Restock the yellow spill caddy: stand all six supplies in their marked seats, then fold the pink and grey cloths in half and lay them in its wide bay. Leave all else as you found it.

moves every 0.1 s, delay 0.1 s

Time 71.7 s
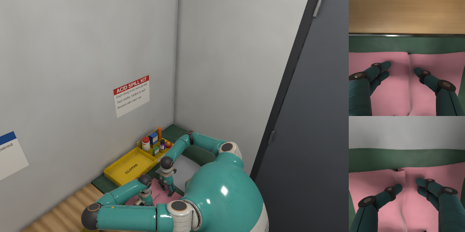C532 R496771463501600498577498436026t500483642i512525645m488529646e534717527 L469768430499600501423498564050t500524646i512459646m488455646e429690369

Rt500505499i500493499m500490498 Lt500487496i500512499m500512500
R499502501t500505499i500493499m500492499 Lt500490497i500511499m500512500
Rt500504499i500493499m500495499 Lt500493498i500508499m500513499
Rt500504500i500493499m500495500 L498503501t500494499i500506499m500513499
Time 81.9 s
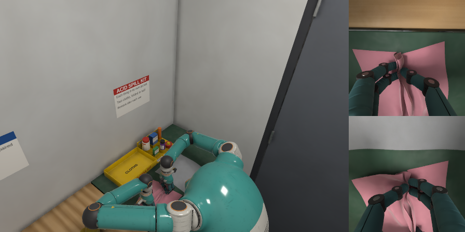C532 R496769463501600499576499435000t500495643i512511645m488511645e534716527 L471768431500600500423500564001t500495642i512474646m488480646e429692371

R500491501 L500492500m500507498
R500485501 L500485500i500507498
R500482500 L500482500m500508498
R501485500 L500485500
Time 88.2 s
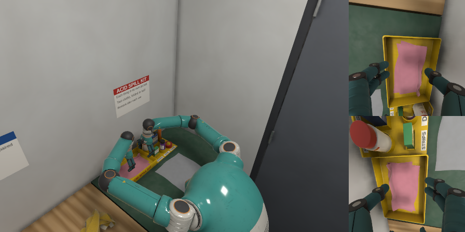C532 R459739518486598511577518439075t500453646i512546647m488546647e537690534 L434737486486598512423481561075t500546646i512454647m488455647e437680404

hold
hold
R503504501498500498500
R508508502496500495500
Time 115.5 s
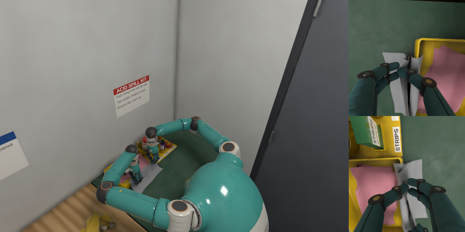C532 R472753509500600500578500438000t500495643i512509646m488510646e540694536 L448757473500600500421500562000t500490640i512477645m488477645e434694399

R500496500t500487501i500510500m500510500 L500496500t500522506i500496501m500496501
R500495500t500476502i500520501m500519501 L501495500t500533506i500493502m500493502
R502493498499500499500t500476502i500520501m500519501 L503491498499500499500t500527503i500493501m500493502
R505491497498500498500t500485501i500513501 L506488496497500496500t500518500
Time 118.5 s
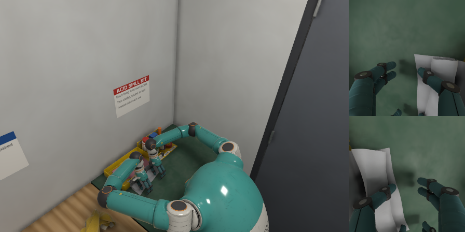C532 R482768492519597485576476440044t500469645i512530647m488530646e538704533 L465766462520597485424525560045t500531646i512470647m488470647e434700398

R501502499 L501503499
R503502498 L503502498
R506502496 L506502496t500501500
R511502492499500498500 L510501492498501499500
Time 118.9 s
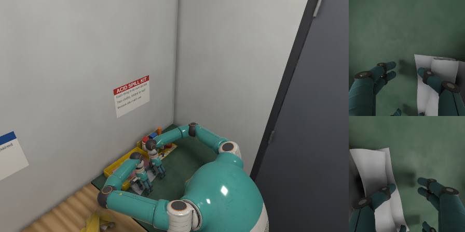C532 R483768492519597485576476439045t500468645i512530647m488530646e538705533 L465766462519597485423524560045t500532646i512470647m488470647e434700398

R517500488498500497500 L514500489498501498500
R521499485498500497500 L518499486498500497500t500497499
R523498484498500497500t500503500 L520498485498500497500
R523497484498500497500 L520497485497500497500
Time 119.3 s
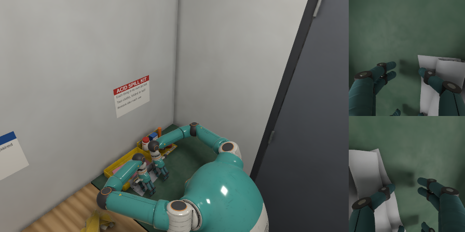C532 R489768487521597484575474440046t500467646i512530647m488530646e540705534 L470766457521596484424526560046t500533646i512470647m488470647e433701396

R523496483498500497500t500501500 L521497484497500497500
R523496483498500497500 L521498484498500497500t500500501
R524498482498500497500 L522500483498500497500
R525501482498500498500t500499500 L522501483498500497500
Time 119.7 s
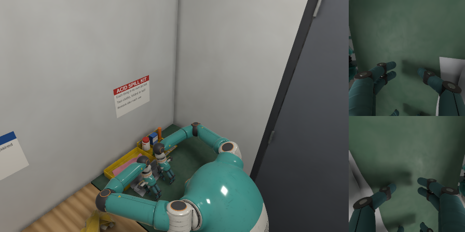C532 R499766480524595481574469440044t500469646i512530647m488530646e543706536 L479765451524595481425531559045t500531645i512470647m488470647e433701394

R525502482498500498500 L522501483498500497500
R525502482498500497500 L522501483498500497500
R524502482498500497500 L522501484498500497500
R523501483498500497500 L521501484498500498500
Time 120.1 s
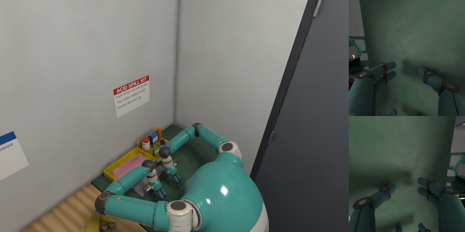C532 R509767471527594478573465441045t500468646i512530647m488530646e545708537 L489765443528593478427536558045t500531646i512470647m488470647e433703392

R522497484498500497500 L521502485498500498500
R520495486498499498500 L519502486498500497500
R519497486498499498500 L518501486498500497500
R517500487498500498500 L515499488498500498500
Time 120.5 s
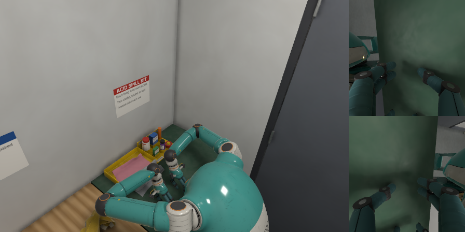C532 R519766464531592476572461443045t500468646i512530647m488530646e546709537 L498765437531592476428539557045t500531646i512470647m488470647e433705392

R514502489 L512497491498500498500
R510502493499500499500 L508497494
R507501495 L505498496
hold
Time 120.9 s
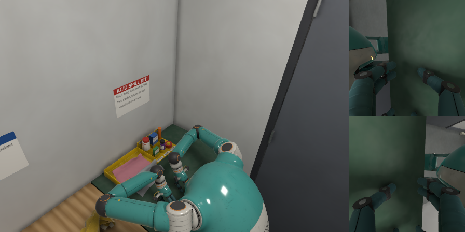C532 R525766459532591474571459443045t500468646i512530647m488530646e546712536 L503764432533591474429542556045t500531646i512470647m488470647e433706392

R501500499
hold
hold
R495498503t500492500i500509500m500508500 L496498503t500508500i500492500m500492500
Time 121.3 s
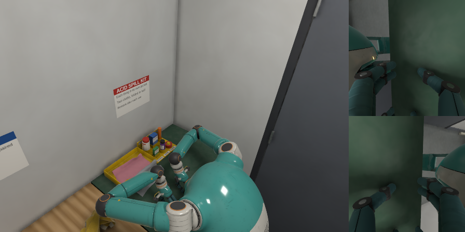C532 R526766459533591474571458443045t500468646i512530647m488530646e546712536 L503764432533591474429542556045t500531646i512470647m488470647e433706392

R489495506501500502500t500485500i500516500m500516500 L491495507501500502500t500516500i500484500m500484500
R478492512503500504500m500514500 L483492514503500504500i500486500
R467491518505500505500 L475491520504500505500
R459494522506500507500 L467494526505500507500
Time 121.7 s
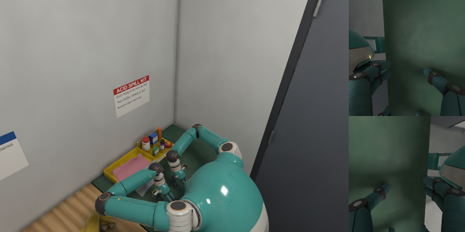C532 R519764463529593477573462442072t500455646i512544647m488544647e545710536 L498762436530592476427538557072t500545646i512456647m488456647e433704392

R455498523506500508500 L463499530507500508500
R455500524506500508500 L462501531507500508500
R456501524506500508500 L463502529506500508500
R462504520505500507500 L469505524505501507500
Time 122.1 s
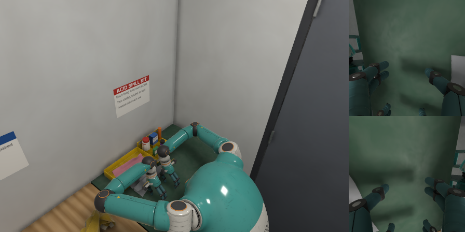C532 R500763473519597485576476440075t500453646i512546647m488546646e541705535 L482761449520597485424525560076t500547646i512454647m488454647e432700393

R469507516504500506500 L476508520505501506500
R479507511503500504500 L484507514504500504500
R486506507502500503500 L489506509502500503500
R493503504
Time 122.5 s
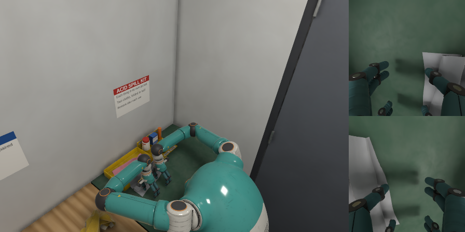C532 R488766480512599491577484439075t500453646i512546647m488546646e538705533 L472764457512599491423516561076t500547646i512454647m488454647e433700395

L498501501
hold
hold
R500501500
R500502500 L500502500
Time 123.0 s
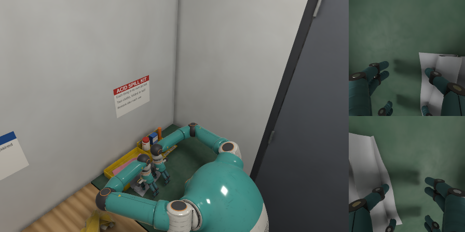C532 R487766481511599491578486439075t500453646i512546647m488546646e537705533 L471764458511599491423515562076t500547646i512454647m488454647e433700395

R500504500 L500504500
R500505500 L501505499
R500505500 L500505500
R500504500 L500504500
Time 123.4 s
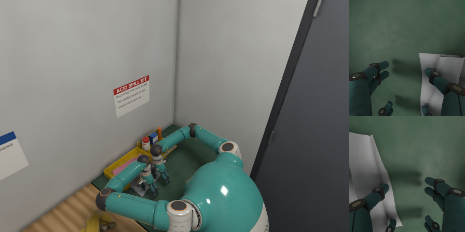C532 R487768481511599491578486439075t500453646i512546647m488546646e537706533 L472766458511599491423515562076t500547646i512454647m488454647e433701395

R500503500 L500503500
R500503499 L501504499
R500503499t500499500 L500503500500500500500
R501503499
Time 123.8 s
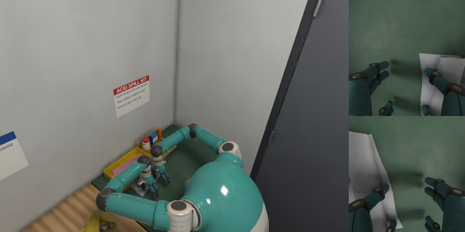C532 R487769481511599491578486438075t500454645i512546647m488546646e537706532 L472766458511599491422514562076t500547646i512454647m488454647e433701395

hold
R500503500 Lt500501500
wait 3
R500502500
hold
Lt500502500
Rt500499501
L501502499
R502502498 L502502498
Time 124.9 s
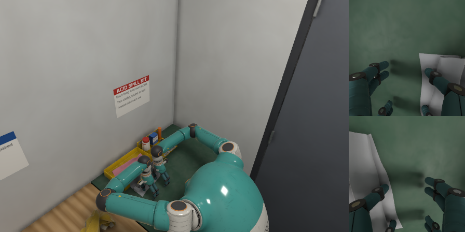C532 R487769481511599492578487438075t500453645i512546647m488546646e538706532 L471767458510599492422513562075t500547645i512454647m488454647e433701395

R505503496 L505502496
R510503492 L509502493
R515503488t500502500 L513502490
R518502487t500504500 L516502487t500495501
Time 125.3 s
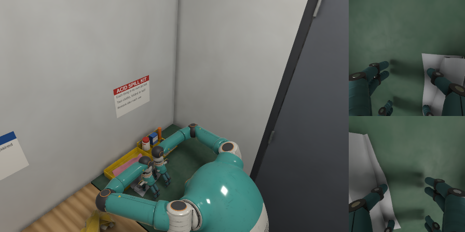C532 R489769479510599492578487438079t500449646i512546647m488546646e538707533 L473767456510599492422513562081t500552645i512454647m488454647e433701395

R519502486t500506500 L517502486t500494501
R519502486t500507500 L517502486t500492501
R519502486t500507500 L517502486t500491501
R518502487 L517502487t500491500
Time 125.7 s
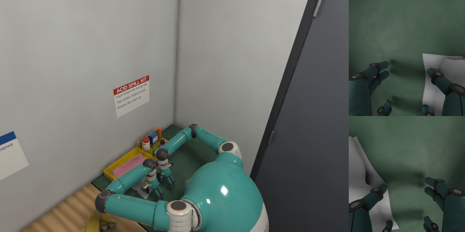C532 R496769474510599492578487439079t500450645i512546647m488546646e539708533 L479767451510599492422513562081t500552645i512454647m488454647e433702393

R517502488t500506500 L516502488t500491500
R514502490t500506500 L512502490t500492500
R509502493 L508501493t500493500
R505501496
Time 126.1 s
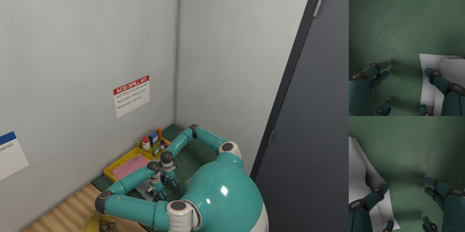C532 R502769469510599492578487438076t500453645i512546647m488546646e540709533 L485767447510599492422513562075t500547646i512454647m488454647e433703393

L502501499t500497500
hold
Lt500499500
hold
